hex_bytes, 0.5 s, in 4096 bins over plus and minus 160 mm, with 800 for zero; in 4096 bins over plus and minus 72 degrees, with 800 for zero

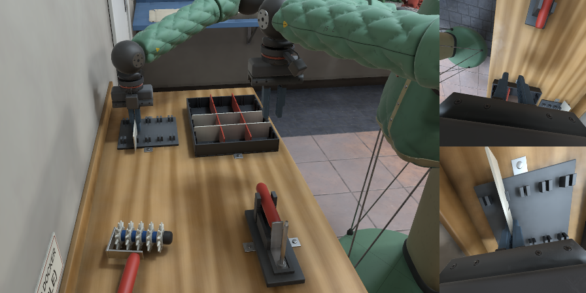R -241 550 1024, 0 100 -1, 99 0 14, 2. L 121 393 805, 0 100 0, -99 0 -15, 20. Camera 1436, 0 52 86, 100 -1 0

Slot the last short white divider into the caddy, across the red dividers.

8408EE56280080875FFF5801802802800800800D25
